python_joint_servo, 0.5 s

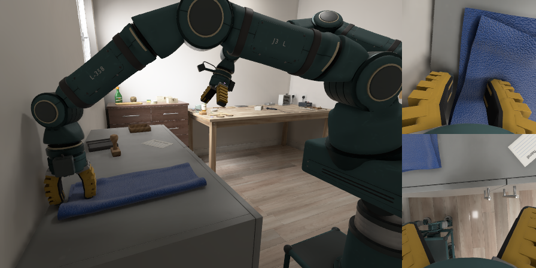R joints -34 67 31 70 -34 50 -24, 444 365 1029, -3 39 -92, 100 7 0, 87. L joints 71 48 -1 58 -6 55 -66, 257 795 857, 0 0 -100, 6 -100 0, 39. Torso joints 115. Camera -236 679 1107, 90 -36 -25, -37 -93 0
right.servo_j([-0.590, 1.171, 0.547, 1.224, -0.596, 0.878, -0.413])
right.gripper.move(0.087)
left.servo_j([1.242, 0.842, -0.021, 1.013, -0.113, 0.959, -1.143])
left.gripper.move(0.039)
torso.move(0.115)

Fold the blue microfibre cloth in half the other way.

right.servo_j([-0.593, 1.176, 0.547, 1.216, -0.596, 0.882, -0.414])
left.servo_j([1.235, 0.834, -0.026, 1.065, -0.117, 0.912, -1.131])
left.gripper.move(0.012)
